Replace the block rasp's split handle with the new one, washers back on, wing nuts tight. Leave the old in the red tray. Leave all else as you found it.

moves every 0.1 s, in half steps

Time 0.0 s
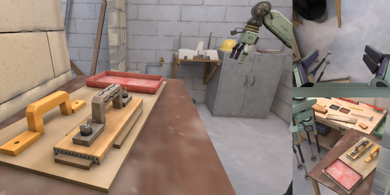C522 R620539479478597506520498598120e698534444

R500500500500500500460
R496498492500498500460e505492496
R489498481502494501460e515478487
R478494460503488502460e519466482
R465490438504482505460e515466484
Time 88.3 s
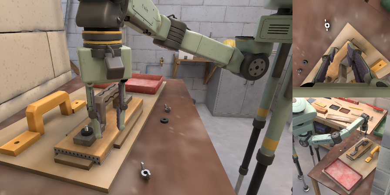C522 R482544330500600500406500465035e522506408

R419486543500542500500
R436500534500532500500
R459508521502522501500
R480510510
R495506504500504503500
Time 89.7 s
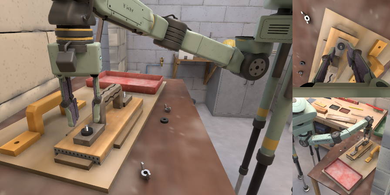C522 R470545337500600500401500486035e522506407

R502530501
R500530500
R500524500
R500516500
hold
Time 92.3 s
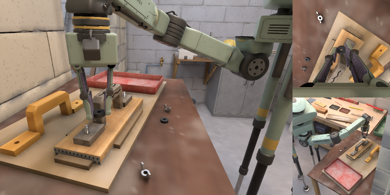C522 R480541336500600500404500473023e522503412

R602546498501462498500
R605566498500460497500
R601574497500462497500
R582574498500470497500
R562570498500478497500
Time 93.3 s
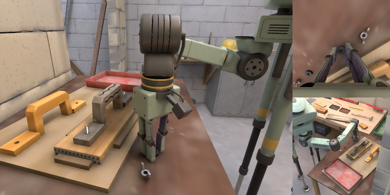C522 R508565336500600500419500441023e518514425

hold
hold
hold
R500500500500500500511
hold
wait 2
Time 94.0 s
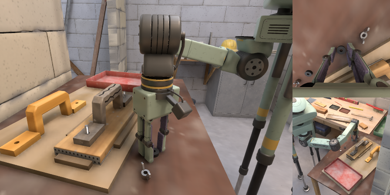C522 R508565336500600500419500441035e518514425

hold
hold
R500496500500500500521
R500490500
R499474502497502500500e500496503
R494454505497504500500
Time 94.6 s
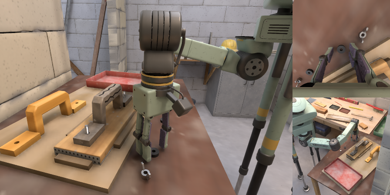C522 R508563336500600500419500441050e518513425

R485434513492512501500
R475418523483522502500
R459412537475532503500
R448414548468542503500
R436420557460550500500
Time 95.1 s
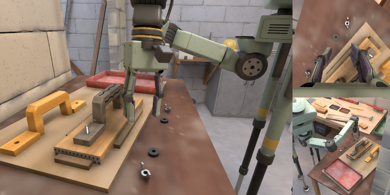C522 R500542343496598483408489462055e520507439

R430430562452554496500
R426448564449556491500
R428466564450554487500
R435486558454546485500
R449502547463536486500e519566567
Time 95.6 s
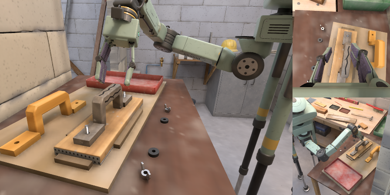C522 R482530360487583446401493514055e526516467

R468512528475522490500
R483512512488510496500
R496508502
R500504500
R500502500500500500500
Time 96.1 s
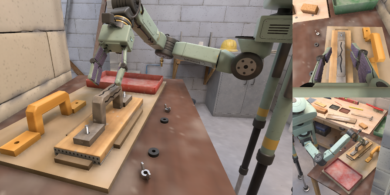C522 R477532363484577438403500525055e527523472

hold
hold
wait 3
R500512500
R502524501
R502536501
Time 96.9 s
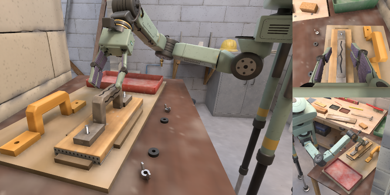C522 R477535364484577438403500525055e527525473

R500540500
R501540498
R500534500
R500526500
R500516500
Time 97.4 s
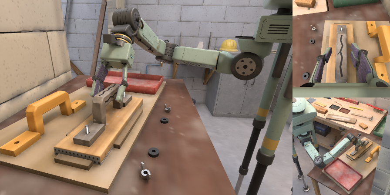C522 R477543363484577438403500525055e528530474

hold
hold
R500500500501500498460
R500500500501500498460
R500500500500500500460
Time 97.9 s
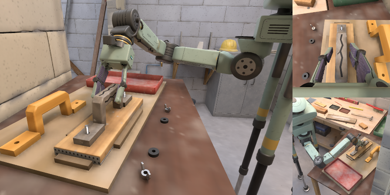C522 R477544363485578439403500525045e528530474

R500500500500500500460
R500500500500500500460
hold
hold
hold
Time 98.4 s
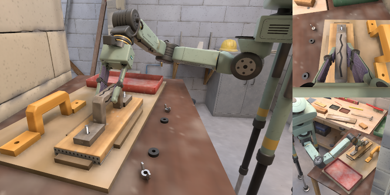C522 R477544364485577439403500525028e528530474

hold
hold
hold
hold
R500494500
R500488500
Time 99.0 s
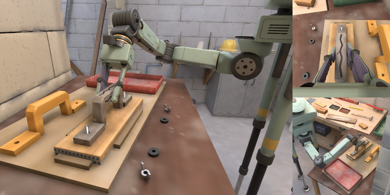C522 R477544364485577439403500525027e528530474

R500476500
R500466500
R500458500
R502454501500502500500
R501446508500504500500
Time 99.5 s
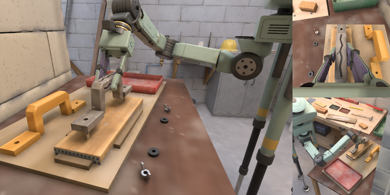C522 R477534364484577439403500526027e528525473

R500440520499510502500
R499446547500522500500
R500452573500536500500
R500462598500548500500e554472567
R501472614500554500500
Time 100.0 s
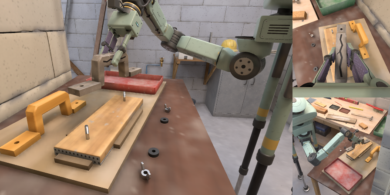C522 R477522381466577446415500553027e536516482

R500486621500558500500
R501496624500558500500
R502504625501560498500
R502510622501558498500
R502516622501560498500
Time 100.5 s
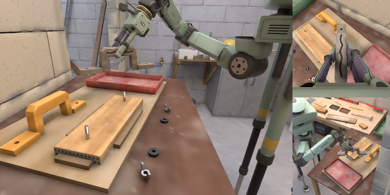C522 R477522414444577471454500589027e556510500

R503522621500558500500e568488537
R502528622500558500500e563496533
R502532615500556500500e555494524
R503540614501556498500e550496521
R503546608501552498500
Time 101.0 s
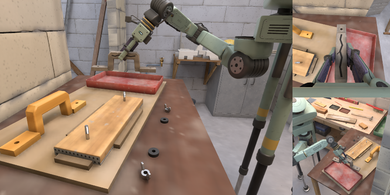C522 R478529442436577500500500600027e573508509

R503546588501542498500
R502542570500534500500
R502528540500520500500
R501516518
R499506504501502498500
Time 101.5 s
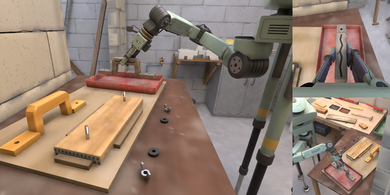C522 R478538458438577516525500597027e578510511

R500502500
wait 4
R501498498
hold
hold
hold
R500508500
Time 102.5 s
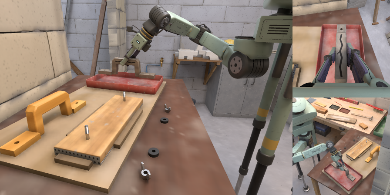C522 R478539458439578516525500597027e578509511

R500518500
R500530500
R500536500
R500538500
R501532498
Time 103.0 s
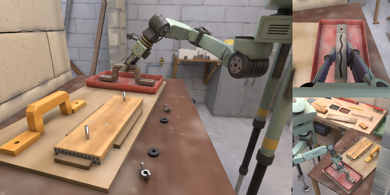C522 R478546458439577516525500597027e578513512

R501522498
R500510500
R500504500
hold
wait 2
R500500500500500500518
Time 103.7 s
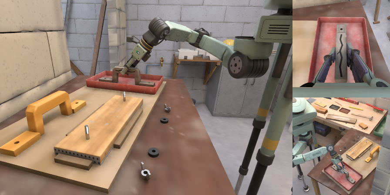C522 R478549457439577516525500597027e578514512

hold
hold
hold
hold
hold
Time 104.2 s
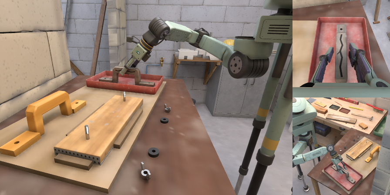C522 R478549457439577516525500597045e578514512

R500500500500500500507
R502494501
R502484501
R500468500
R498452499
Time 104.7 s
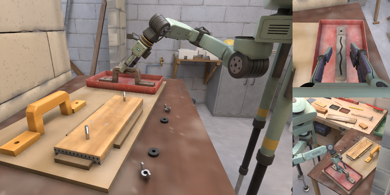C522 R479545457439577516525500597052e578513512

R496438492500498500500
R492428481500492500500
R482430458502480501500
R470440434500470503500
R458452410499458502500
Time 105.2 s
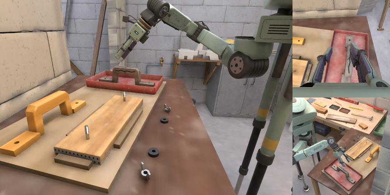C522 R475529449437577508513500599052e573506508

R452462398499452502500
R450474391500448503500
R451480387500448503500
R451490387499448502500
R449496383498446503500
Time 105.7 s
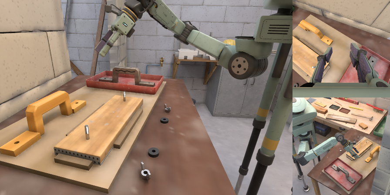C522 R461522417440577476463500593052e554507498

R449502385498446503500e418534442
R449506385498444503500e417538434
R450512388498446503500e424536429
R451518387498446503500e425534417
R453526388499448502500e429534408
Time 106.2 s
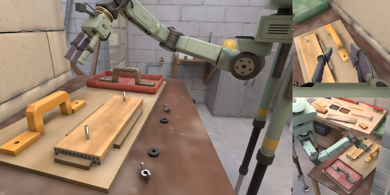C522 R449524390456575451426500567052e533516479

R453532388499448502500
R453540393498452503500
R457544401498454503500
R466544423499462502500
R475540443499472502500
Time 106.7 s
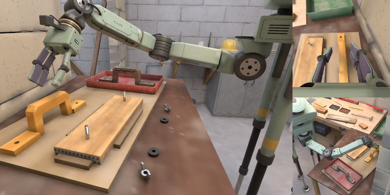C522 R437535362482574435404500527052e519522451

R486528469499486502500
R493516487
R497506498500500500500
hold
hold
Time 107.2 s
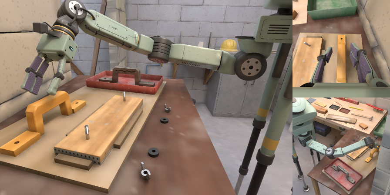C522 R436538359485574434403500523052e517524444

hold
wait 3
R500512503
R500524503
R500536503
R499542502
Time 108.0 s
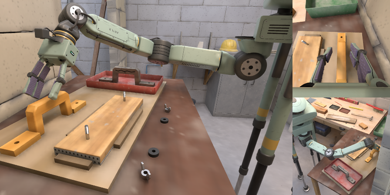C522 R436542360485574434403500523052e517526446

R499540502
R500536500
R501524498
R500516500
hold
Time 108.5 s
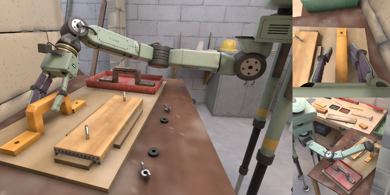C522 R436550360485574434403500523052e517531448

hold
R500500500500500500460
R500500500500500500460
R500500500500500500460
R500500500500500500460
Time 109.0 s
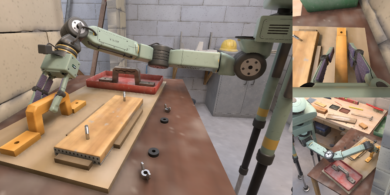C522 R436550360485574434403500523037e518531448

R500500500500500500463
hold
hold
hold
hold
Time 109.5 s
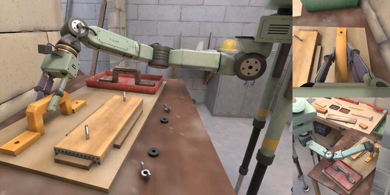C522 R436550360485574434403500523027e517531448

hold
R500494500
R503486500
R514468501
R530454500500502500500
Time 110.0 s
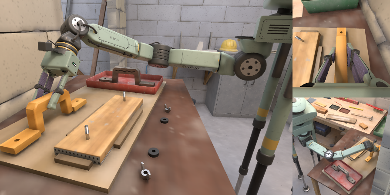C522 R437547360485574434403500523027e518530449

R553444503
R576442503
R592448505500500500500
R605454505
R608466504500500500500e526494561
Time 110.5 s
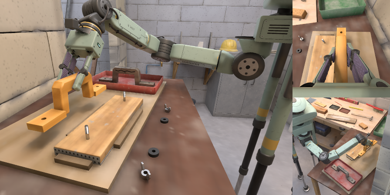C522 R457534361483574435403499525027e523525463

R602480505500502497500e524500551
R586496503e520506540
R563506503
R534508501
R514506501
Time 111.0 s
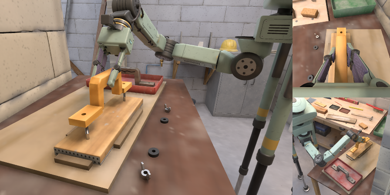C522 R477532362482574435403500526027e527526473

R503504500
hold
hold
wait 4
R500502500
R498506499
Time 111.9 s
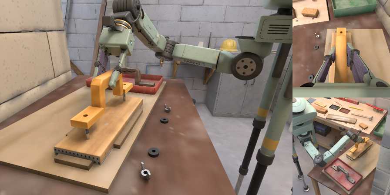C522 R477533361483574435403500526027e527526473

R498512499
R498514499
R500510500
R500506500
hold
